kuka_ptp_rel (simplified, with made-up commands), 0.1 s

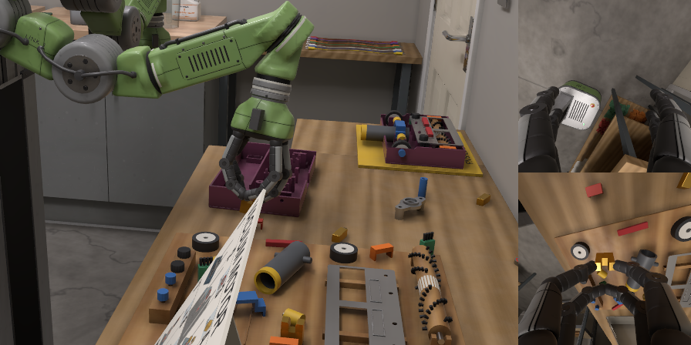R joints -1 -25 78 57 91 165 113, 426 -247 110, -15 -21 -97, 97 -24 -10, 21, tips 18 -17 145, 18 19 146, -18 5 141, -18 -4 141. L joints 88 -40 82 67 127 139 -118, 91 528 88, 0 0 -100, 92 39 0, 126, tips 18 74 147, 18 -74 147, -18 -74 147, -18 74 147. Torso joints 721. Base. Camera 518 -1261 524, -7 93 -35, 99 9 4

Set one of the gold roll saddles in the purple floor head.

R: PTP_REL {A1 -4.93, A2 -0.87, A3 2.43, A4 -2.69, A5 -0.01, A6 -0.08, A7 3.47}
R: GRIP(6.3)
